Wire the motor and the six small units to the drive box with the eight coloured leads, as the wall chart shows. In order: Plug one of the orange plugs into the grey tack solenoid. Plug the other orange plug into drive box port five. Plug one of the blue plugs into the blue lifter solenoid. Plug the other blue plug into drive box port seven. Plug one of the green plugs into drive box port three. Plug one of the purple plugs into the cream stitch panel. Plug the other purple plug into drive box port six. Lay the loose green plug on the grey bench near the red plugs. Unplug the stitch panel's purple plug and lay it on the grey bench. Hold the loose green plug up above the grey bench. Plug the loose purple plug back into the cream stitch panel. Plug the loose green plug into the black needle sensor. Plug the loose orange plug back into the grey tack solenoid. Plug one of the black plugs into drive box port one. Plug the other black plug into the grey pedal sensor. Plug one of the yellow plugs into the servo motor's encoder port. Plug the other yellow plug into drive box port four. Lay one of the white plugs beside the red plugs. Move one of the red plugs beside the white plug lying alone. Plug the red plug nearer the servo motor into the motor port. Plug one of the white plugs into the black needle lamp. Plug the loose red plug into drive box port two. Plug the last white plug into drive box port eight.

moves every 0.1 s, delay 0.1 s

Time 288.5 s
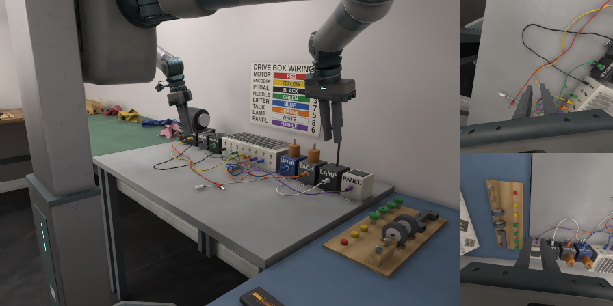C516 R573556480520597516438499579022e554465390 L460578577521598494529500596022e391482642

R496465467 L540529437500528500500
R497475477499501501500 L540529438500527500500
R498485487 L541528438499527500500e578520463
L540528439499527499500e574516459
L535525445500525499500
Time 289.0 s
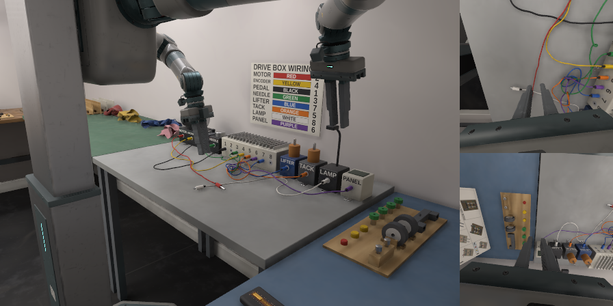C516 R572544468518597515439499580022e544467376 L478590551517598486563500577022e426492631

L530521453500521499500
L522515465500515499500
L515510475500511499500
L507505486
L502502494
